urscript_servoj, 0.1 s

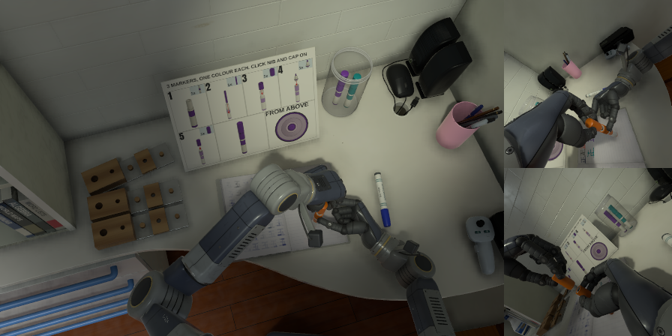R joints 65 2 -73 70 110 -49 -27, 465 23 84, -1 100 1, 100 1 0, 13, tips 15 32 124, 24 60 125, 6 61 125, -10 42 56, -22 42 51. L joints 36 43 -66 101 53 -76 -15, 464 34 155, 2 -3 -100, -50 86 -3, 11, tips 15 -34 125, 24 -59 126, 6 -59 125, -10 -43 56, -22 -41 51. Torso joints 581. Base. Camera 127 176 1132, 39 1 -92, 6 -100 1
servoj([1.1350, 0.0343, -1.2762, 1.2182, 1.9266, -0.8587, -0.4631]) # right
rq_move(221) # right
set_thumb([0.015, 0.032, 0.124]) # right
set_index([0.024, 0.060, 0.125]) # right
set_middle([0.006, 0.061, 0.125]) # right
set_ring([-0.010, 0.042, 0.056]) # right
set_little([-0.022, 0.042, 0.051]) # right
servoj([0.6274, 0.7446, -1.1590, 1.7566, 0.9233, -1.3308, -0.2661]) # left
rq_move(227) # left
set_thumb([0.015, -0.034, 0.125]) # left
set_index([0.024, -0.059, 0.126]) # left
set_middle([0.006, -0.059, 0.125]) # left
set_ring([-0.010, -0.043, 0.056]) # left
set_little([-0.022, -0.041, 0.051]) # left
set_torso([0.581])
set_base([0.000, 0.000, 0.0000])

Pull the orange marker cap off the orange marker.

rq_move(254) # right
set_thumb([0.016, 0.045, 0.121]) # right
set_index([0.023, 0.054, 0.124]) # right
set_middle([0.006, 0.056, 0.123]) # right
set_ring([-0.011, 0.043, 0.056]) # right
set_little([-0.021, 0.042, 0.051]) # right
servoj([0.6319, 0.7392, -1.1577, 1.7511, 0.9316, -1.3267, -0.2749]) # left
rq_move(255) # left
set_thumb([0.017, -0.046, 0.121]) # left
set_index([0.022, -0.049, 0.122]) # left
set_middle([0.006, -0.056, 0.124]) # left
set_ring([-0.011, -0.043, 0.056]) # left
set_base([0.000, 0.000, 0.0001])
